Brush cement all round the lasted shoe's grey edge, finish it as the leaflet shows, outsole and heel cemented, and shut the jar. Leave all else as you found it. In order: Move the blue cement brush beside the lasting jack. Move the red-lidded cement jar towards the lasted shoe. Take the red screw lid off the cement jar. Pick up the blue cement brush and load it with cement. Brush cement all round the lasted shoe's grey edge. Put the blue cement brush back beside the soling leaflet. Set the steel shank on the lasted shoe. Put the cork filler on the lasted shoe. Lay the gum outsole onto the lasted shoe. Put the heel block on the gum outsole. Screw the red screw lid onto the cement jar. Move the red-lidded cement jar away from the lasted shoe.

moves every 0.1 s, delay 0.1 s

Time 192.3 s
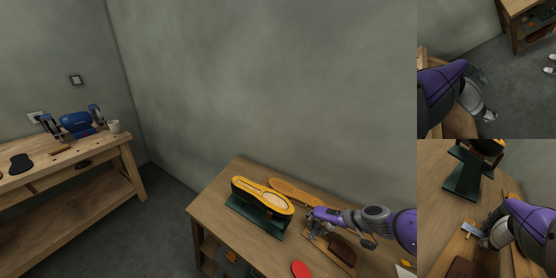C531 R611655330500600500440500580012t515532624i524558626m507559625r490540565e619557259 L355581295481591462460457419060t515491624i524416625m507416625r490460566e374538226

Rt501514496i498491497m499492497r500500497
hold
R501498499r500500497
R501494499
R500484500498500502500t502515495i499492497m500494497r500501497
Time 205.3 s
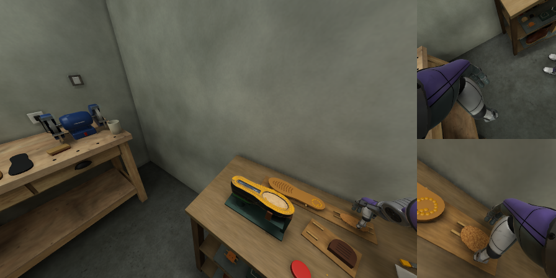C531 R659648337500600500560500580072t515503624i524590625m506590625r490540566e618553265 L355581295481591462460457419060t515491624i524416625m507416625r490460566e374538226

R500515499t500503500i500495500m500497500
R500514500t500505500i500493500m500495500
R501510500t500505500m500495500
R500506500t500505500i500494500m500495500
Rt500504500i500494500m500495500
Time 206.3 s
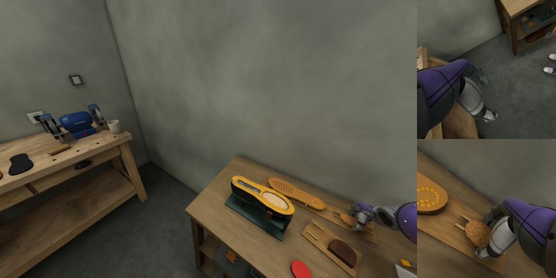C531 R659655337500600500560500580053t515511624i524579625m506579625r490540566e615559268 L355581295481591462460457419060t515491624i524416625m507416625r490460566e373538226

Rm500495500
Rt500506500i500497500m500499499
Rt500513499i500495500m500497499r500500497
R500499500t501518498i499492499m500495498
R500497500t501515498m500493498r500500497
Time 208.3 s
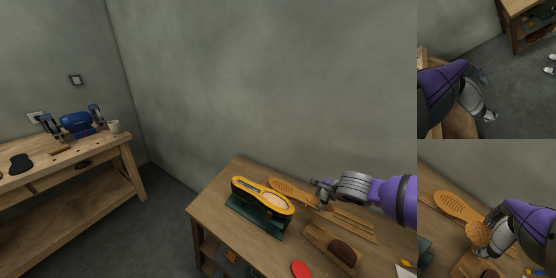C531 R606621339500600501560499580050t515512624i524577625m506576625r490542556e623542257 L355581295481590462460457419060t515491624i524416625m507416625r490460566e373538226

R441474503e491505526
R442474503
R448481501
R456486502
R469495502
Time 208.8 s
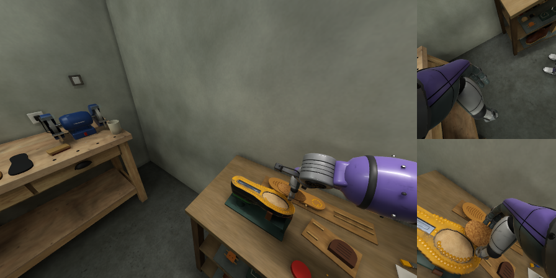C531 R576608340499600501559500581050t515512624i524577625m506576625r490542556e618545270 L355581294481590462460457419060t515491624i524416625m507416625r490460566e374538226

R482503501
R492508500
R497509500500499501500
hold
hold
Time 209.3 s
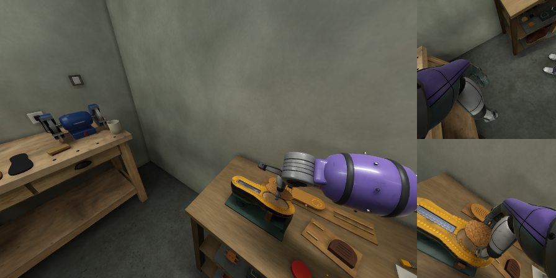C531 R566609340499600500559501581050t515512624i524577625m506576625r490542556e613549276 L355581294481591462460457419060t515491624i524416625m507416625r490460566e373538226

hold
R500504500500501500500
R500508500
R500513500500502499500
R499516500500503499500
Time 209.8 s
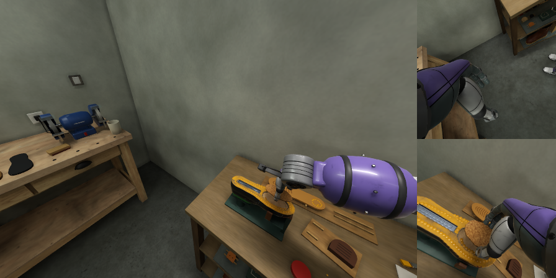C531 R566611340498600500559501581050t515512624i524577625m506576625r490542556e613549277 L355581294481591462460457419060t515491624i524416625m507416625r490460566e373538226

R499516500
R500514500
R500510500
R500507499e499499502
R500503500
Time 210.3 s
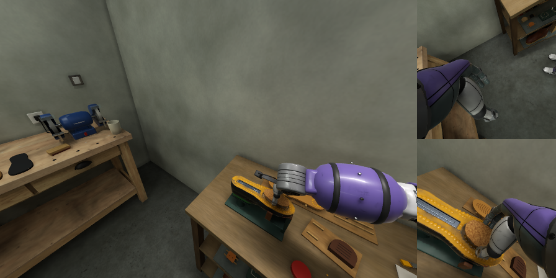C531 R566618341499600500561500579050t515512624i524577625m506576625r490542556e612553278 L355581294481591462460457419060t515491624i524416625m507416625r490460566e373538226

hold
R500500500
hold
hold
R500500500499500500500
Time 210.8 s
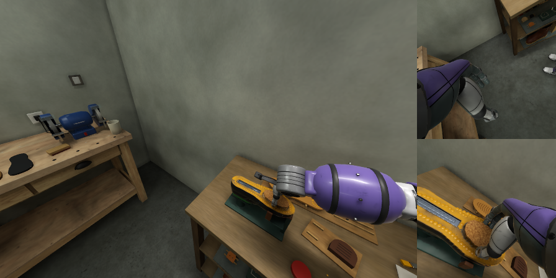C531 R566619340499600500561500579050t515512624i524577625m506576625r490542556e612552278 L355581294481591462460457419060t515491624i524416625m507416625r490460566e373538226

Rt500512499i500494500m500494499r500501500
Rt500504500i500498500m500498500r500501500
Rt500499500i500501500m500501500r500499500
Rt500499500i500501500m500501500r500499500
Rt500498500i500502500m500502500
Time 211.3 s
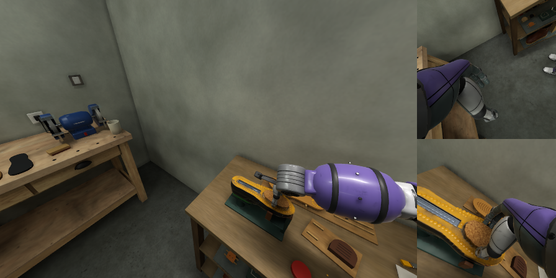C531 R566619340499600499561501579052t515511624i524578625m506577626r490543556e612552278 L355581294481591462460457419060t515491624i524416625m507416625r490460566e373538226

Rt500498500i500503500m500502500
Rt500495500i500506500m500507500r500500502
Rt500496500i500507500m500508500r500499505
Rt500498500r500499505
Rr500499506
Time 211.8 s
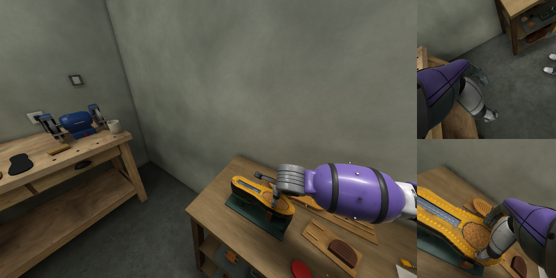C531 R566619340499600499561501579063t515506624i524584625m506584626r490542558e611552278 L355581294481591462460457419060t515491624i524416625m507416625r490460566e373538226

Rt500501500r500499505
Rr500499504
hold
Rr500500501
hold
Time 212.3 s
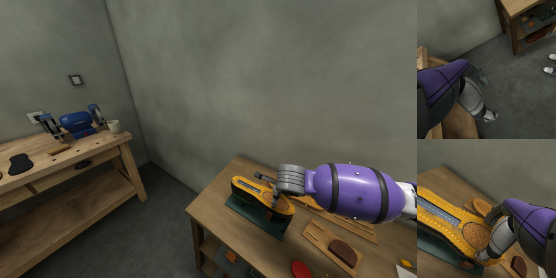C531 R566619340499600499561501579065t515507624i524587625m506586626r490540565e611552278 L355581294481591462460457419060t515491624i524416625m507416625r490460566e373538226

R500499500
R500495500
R501490500
R505482504
R512477508t500498500i500502500m500503500
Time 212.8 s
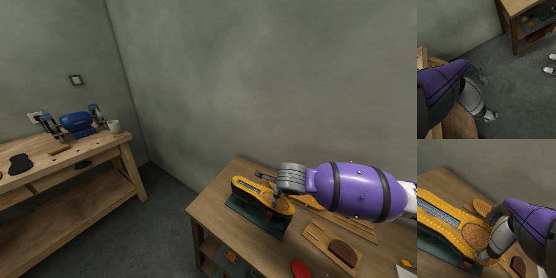C531 R566617340499600499561501579065t515507624i524587625m506586626r490540566e612551278 L355581294481591462460457419060t515491624i524416625m507416625r490460566e373538226

R524476517499500499500t500492500i500508500m500508500
R535480525498500498500t500487500i500512500m500513500
R544488531498500497500t500486500i500513500m500514500
R547498533498500497500
R545514531498500497500i500504500
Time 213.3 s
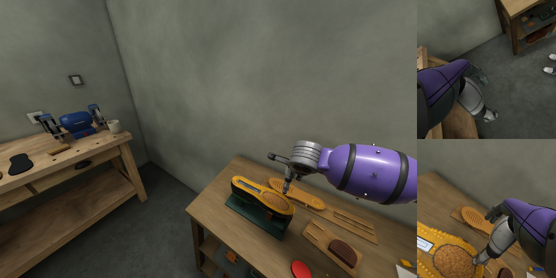C531 R580607350502600497561501579089t515494624i524599626m507599626r490540566e614546276 L355581294481591462460458419060t515491624i524416625m507416625r490460566e374538226

R542528529499500497500e494505508
R539543527499499496500
R537550526499499496500
R534556523498499496500
R530553520499500497500
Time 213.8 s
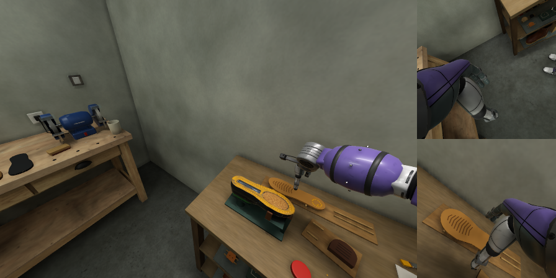C531 R602622365507599493561501579096t515491624i524603625m507603626r490540566e610551281 L355581294481591462460457419060t515491624i524416625m507416625r490460566e373538226

R522547515500500498500
R515540510500500498500
R508529505
R502518501
R499509500
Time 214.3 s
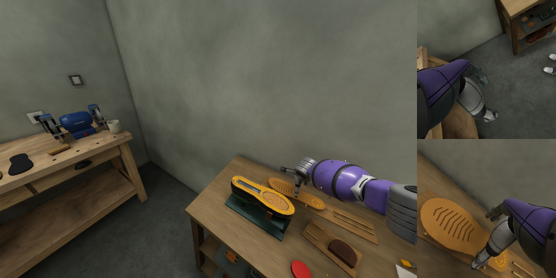C531 R613644372510599490561501579096t515491624i524603625m507603626r490540566e598563289 L355581294481590462460457419060t515491624i524416625m507416625r490460566e373538226

hold
hold
hold
R501504500
R501508501
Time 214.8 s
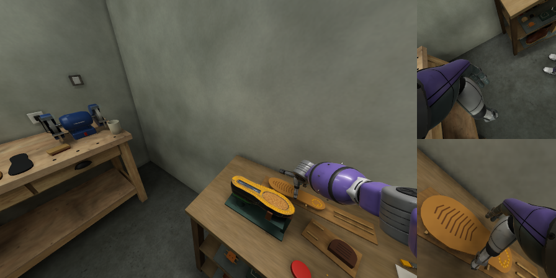C531 R613646373511599491561501580096t515491624i524603625m507603626r490540566e597564290 L355581294481591462460457419060t515491624i524416625m507416625r490460566e373538226

R501512501501499500500
R500514501t500504501i500499500m500498500
R501514500t500507501i500497500m500496500
R500511500i500497500
Rt500504500i500500499m500496500
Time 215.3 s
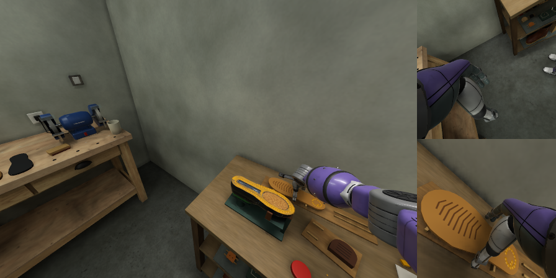C531 R614652373511599492560500580091t515494625i524599626m507601626r490540566e594568291 L355581294481591462460457419060t515491624i524416625m507416625r490460566e373538226

Rt500498500m500496500
Ri500508498m500496500
Rt500498500m500496500
Rt500499500m500496500
Rt500499500m500495500
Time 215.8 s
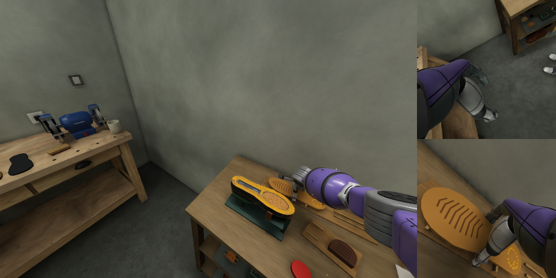C531 R614654373511599492560500580089t515494625i524601626m506595626r490540566e593568291 L355581294481591462460457419060t515491624i524416625m507416625r490460566e373538226

Rm500495500
Rt500499500m500495500
Rt500498500m500495500
Rm500495500
Rt500514503i500493502m500493499r500500499
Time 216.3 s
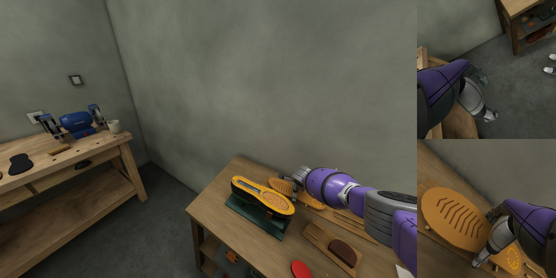C531 R614654373511599492560500580089t515493625i524603625m506589626r490540566e593568291 L355581294481591462460457419060t515491624i524416625m507416625r490460566e373538226

Rt501533503i499485503m500486497r500500497
Rt502547500i499478504m499481496
Rt502542499i499483502m499479495r500500497
R500501501t502539497i499486501m499475494r500500497
Ri499485501
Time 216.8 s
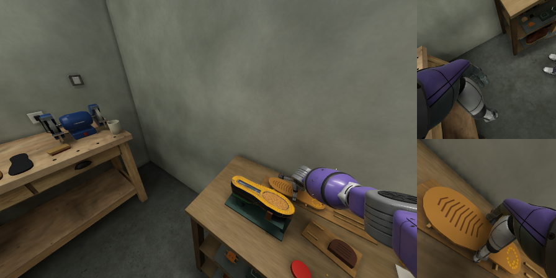C531 R614654373511599492560500580073t515502626i523593628m506588625r490540563e593568291 L355581295481591462460458419060t515491624i524416625m507416625r490460566e374538226

Rt502537497m500475494r500500497
Rr500501497
hold
hold
R500498500t501537498r500501498
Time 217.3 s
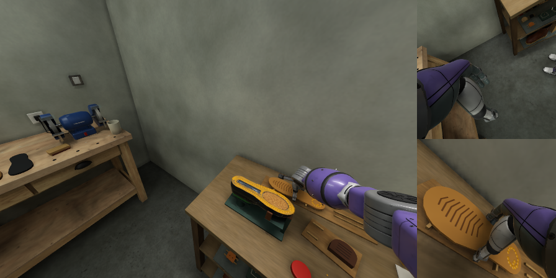C531 R614654373511599492560500580072t515503626i523591628m506588625r490541558e593568291 L355581294481591462460457419060t515491624i524416625m507416625r490460566e373538226

R500495500
R500491501
R500487501e507489500
R500486500
R500487499
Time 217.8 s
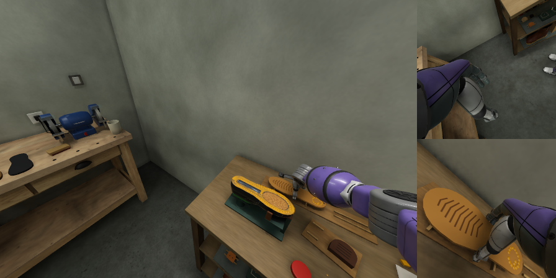C531 R614651373511599492560500580072t515502626i523591628m506587625r490542556e595566291 L355581294481591462460457419060t515491624i524416625m507416625r490460566e373538226

R500491499
R501493500
hold
hold
Rt499537498i500487501m500476495r500501499
